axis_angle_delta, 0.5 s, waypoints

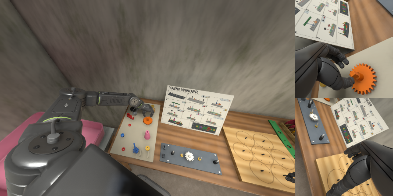R 400 -462 209, 0 0 -100, 58 82 0, 81, tips 13 -10 103, 18 89 104, 3 90 105, -11 90 102, -24 88 86. L 490 240 81, 0 0 -100, -60 80 0, 29, tips 13 -18 104, 20 -60 106, 5 -60 105, -8 -34 56, -18 -33 50. Base. Camera 123 39 700, 61 34 -72, 49 -87 0

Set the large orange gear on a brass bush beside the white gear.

right position: 0.0 0.0 0.0; thumb: 0.0 0.0 0.0; index: 0.0 0.0 0.0; middle: 0.0 0.0 0.0; ring: 0.0 0.0 0.0; little: 0.0 0.0 0.0
left position: -0.4 -0.2 -4.7; gripper: 2.9; thumb: 0.0 0.0 0.0; index: 0.0 0.0 0.0; middle: 0.0 0.0 0.0; ring: -0.1 0.0 -0.1; little: 0.1 0.0 0.0
base: 0.0 0.0 0.0
